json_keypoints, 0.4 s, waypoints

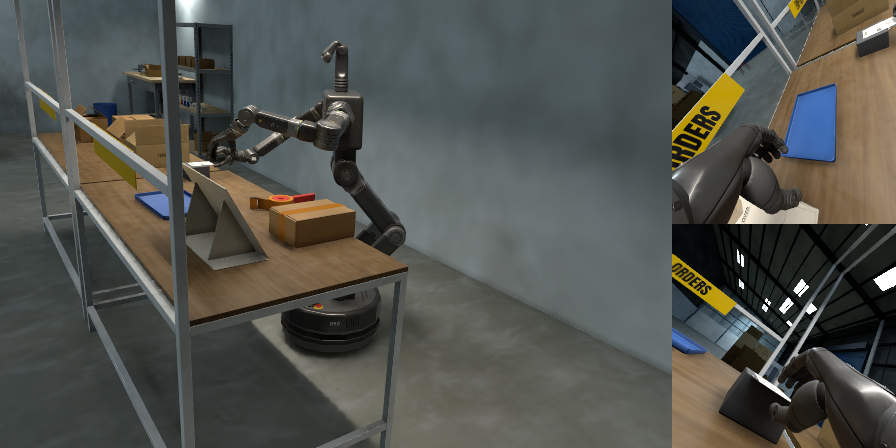R 627 -252 860, 75 43 -50, 43 25 87, 30, tips 15 25 124, 21 69 125, 4 70 125, -12 70 122, -28 72 109. L 497 431 1021, 8 -1 -100, -94 34 -8, 52, tips 15 -13 125, 21 -80 125, 4 -81 125, -13 -81 122, -27 -83 110. Base. Camera 236 2539 1491, -9 -94 -32, -100 8 5
{"right": {"points": [537.0, -304.1, 920.4, 616.3, -258.4, 838.9, 638.0, -246.1, 882.1], "thumb": [15.4, 24.6, 124.5], "index": [21.0, 69.3, 125.3], "middle": [3.8, 69.7, 125.1], "ring": [-12.5, 70.1, 121.6], "little": [-28.0, 71.6, 109.1]}, "left": {"points": [487.5, 432.4, 1140.9, 463.1, 443.2, 1018.5, 530.6, 418.5, 1024.1], "thumb": [14.7, -13.3, 124.7], "index": [21.2, -80.2, 125.2], "middle": [3.6, -80.8, 125.2], "ring": [-12.6, -80.9, 121.6], "little": [-27.2, -82.7, 109.5]}, "base": [0.0, 0.0, 0.000]}

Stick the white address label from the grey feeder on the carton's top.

{"right": {"points": [552.7, -294.9, 918.5, 631.9, -249.6, 836.6, 653.8, -237.2, 880.0], "thumb": [15.3, 24.7, 124.5], "index": [21.0, 69.3, 125.0], "middle": [3.9, 70.0, 125.2], "ring": [-12.5, 70.0, 121.6], "little": [-27.9, 71.4, 109.1]}, "left": {"points": [487.7, 432.8, 1140.6, 463.2, 443.6, 1018.1, 531.1, 418.7, 1023.8], "thumb": [14.6, -13.6, 124.7], "index": [21.2, -80.2, 125.1], "middle": [3.6, -80.9, 125.2], "ring": [-12.6, -81.0, 121.5], "little": [-27.3, -82.6, 109.5]}, "base": [-0.1, 0.1, 0.000]}
